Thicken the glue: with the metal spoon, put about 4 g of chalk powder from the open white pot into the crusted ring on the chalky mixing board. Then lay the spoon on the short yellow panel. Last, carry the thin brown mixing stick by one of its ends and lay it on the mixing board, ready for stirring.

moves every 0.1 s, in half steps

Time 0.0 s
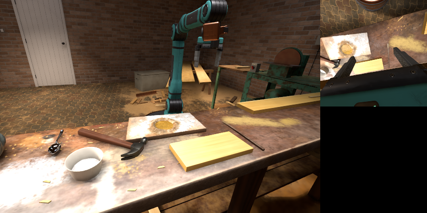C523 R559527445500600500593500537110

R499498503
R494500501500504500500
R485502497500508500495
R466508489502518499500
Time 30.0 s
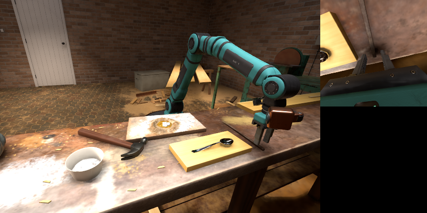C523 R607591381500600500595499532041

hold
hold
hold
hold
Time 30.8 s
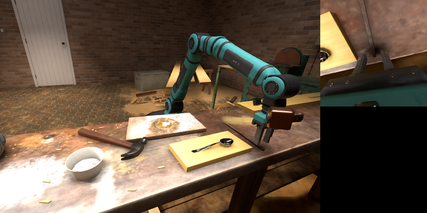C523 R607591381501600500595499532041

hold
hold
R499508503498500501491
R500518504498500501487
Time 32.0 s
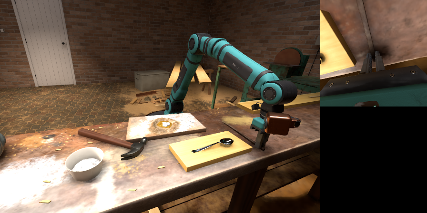C523 R607596382500600500595500532012

hold
hold
hold
hold
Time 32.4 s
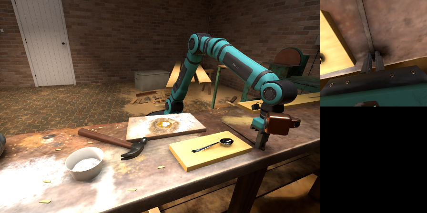C523 R607596382500600500595500532012

hold
hold
R498482501
R498464501
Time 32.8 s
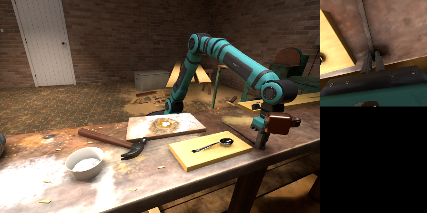C523 R607595381500600500595500532012

R497434502
R489416504
R459416505500506500500
R423432506500510500500
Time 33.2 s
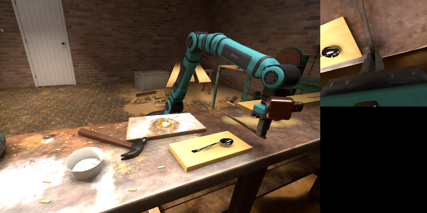C523 R603581382500600499595500530012

R391462506502514499500
R373482507500516500500
R365496509501518502500
R365498509501518502500
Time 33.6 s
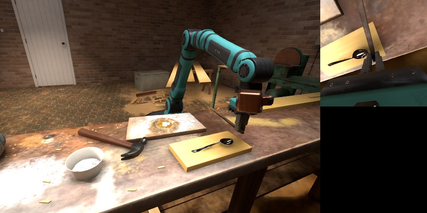C523 R579578383501600500598499520012

R365498509501516502500
R364500507499516503500
R365500509499518503500
R365498509499518503500
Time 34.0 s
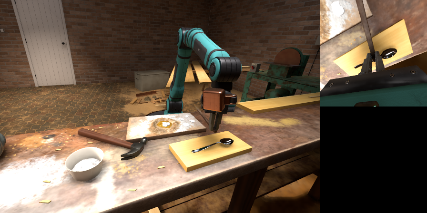C523 R554578384500600500600500509012

R365498509500518500500
R365498509501516502500
R365500509501518502500
R365498509499518503500
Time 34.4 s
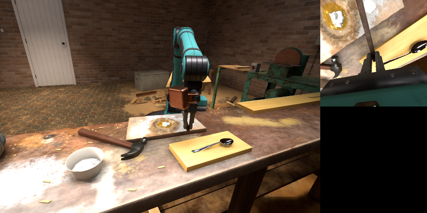C523 R529579385501600500600499497012

R365498509499518503500
R365498509499516503500
R367498508501516502500
R367500508500516500500
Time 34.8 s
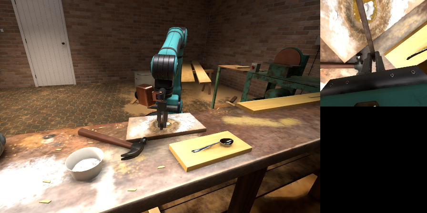C523 R506579386500600500599500488012

R367498508500518500500
R370500509499518503500
R383510508499516503500
R404526508501512502500
